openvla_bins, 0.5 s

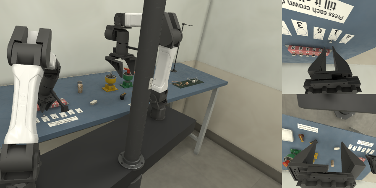R -66 -97 1017, -8 92 39, -66 24 -71, 75. L -437 72 955, -55 60 58, -49 34 -81, 21. Camera 554, 13 -90 -42

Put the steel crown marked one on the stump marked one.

128 128 128 128 128 128 255 127 137 129 123 126 127 71
